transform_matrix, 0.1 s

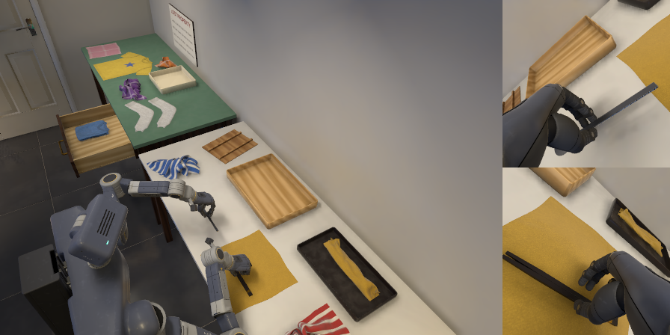R 491 -13 833, 0 0 -100, 100 -1 0, 22, tips 15 28 125, 24 65 126, 6 65 126, -10 40 66, -21 39 60. L 489 287 906, 0 0 -100, -100 -1 0, 5, tips 16 -35 124, 25 -55 126, 7 -56 125, -10 -42 56, -22 -42 51. Base. Camera 108 -763 2159, 38 65 -66, 86 -50 0
right matrix: 0.011 1.000 0.001 0.491 1.000 -0.011 -0.002 -0.013 -0.002 0.001 -1.000 0.833; gripper: 0.022; thumb: 0.015 0.028 0.125; index: 0.024 0.065 0.126; middle: 0.006 0.065 0.126; ring: -0.010 0.040 0.066; little: -0.021 0.039 0.060
left matrix: 0.005 -1.000 0.002 0.489 -1.000 -0.005 -0.001 0.287 0.002 -0.002 -1.000 0.906; gripper: 0.005; thumb: 0.016 -0.035 0.124; index: 0.025 -0.055 0.126; middle: 0.007 -0.056 0.125; ring: -0.010 -0.042 0.056; little: -0.022 -0.042 0.051
base: 0.000 0.000 0.000

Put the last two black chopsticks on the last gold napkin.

right matrix: 0.003 1.000 -0.001 0.491 1.000 -0.003 -0.002 -0.015 -0.002 -0.001 -1.000 0.843; index: 0.024 0.066 0.125; middle: 0.006 0.066 0.125; ring: -0.010 0.040 0.065
left matrix: -0.003 -1.000 0.002 0.489 -1.000 0.003 -0.002 0.281 0.002 -0.002 -1.000 0.905; gripper: 0.000; thumb: 0.018 -0.051 0.119; index: 0.022 -0.046 0.123; middle: 0.006 -0.049 0.122; ring: -0.011 -0.043 0.056; little: -0.021 -0.042 0.051
